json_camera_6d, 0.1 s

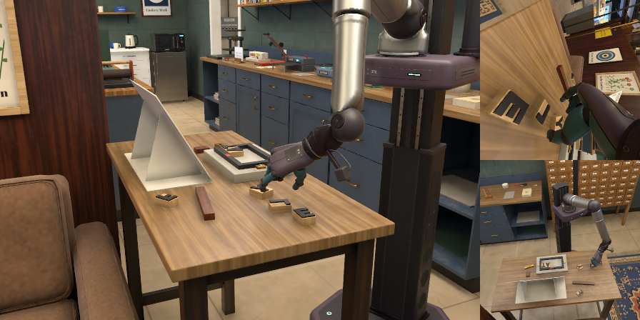R 98 67 1124, -10 59 80, -98 7 -18, 44, tips 15 6 124, 14 88 125, 6 44 74, -9 40 66, -21 39 59. Base. Camera 450, -1 -96 -29
{"arm": {"position": [0.098, 0.067, 1.124], "rotation": [0.161, 0.802, -0.575, -0.981, 0.069, -0.179], "gripper": 0.044, "thumb": [0.015, 0.006, 0.124], "index": [0.014, 0.088, 0.125], "middle": [0.006, 0.044, 0.074], "ring": [-0.009, 0.040, 0.066], "little": [-0.021, 0.039, 0.059]}, "base": [0.000, 0.000, 0.000]}

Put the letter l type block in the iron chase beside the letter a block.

{"arm": {"position": [0.098, 0.076, 1.127], "rotation": [0.160, 0.803, -0.575, -0.982, 0.068, -0.179], "gripper": 0.044, "thumb": [0.015, 0.007, 0.124], "index": [0.015, 0.088, 0.125], "middle": [0.006, 0.044, 0.074], "ring": [-0.009, 0.040, 0.066], "little": [-0.021, 0.039, 0.059]}, "base": [0.000, 0.000, 0.000]}
